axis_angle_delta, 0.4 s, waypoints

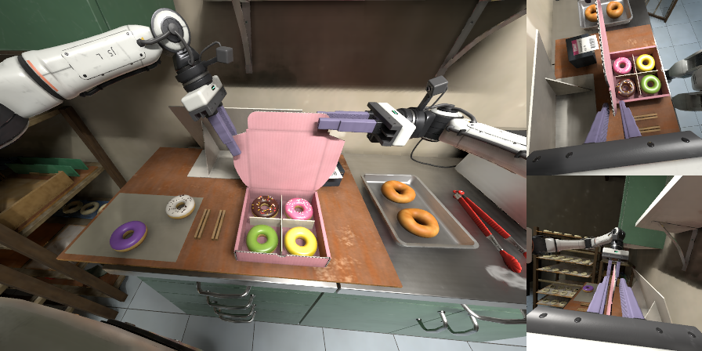R 563 -3 304, -20 98 1, 98 20 1, 24. L 522 203 219, 8 -37 -92, -98 -20 -1, 24. Base. Head 16 42. Camera 150 23 481, 72 20 -67, 27 -96 0

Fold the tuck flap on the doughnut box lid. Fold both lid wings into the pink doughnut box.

right position: -0.1 0.3 0.0; rotation: -0.84 -0.03 -0.54 0.1; gripper: 0.0
left position: 0.0 -0.1 0.0; rotation: -0.89 -0.45 -0.01 0.1; gripper: 0.0
base: 0.0 0.0 0.0
head: -0.1 0.0
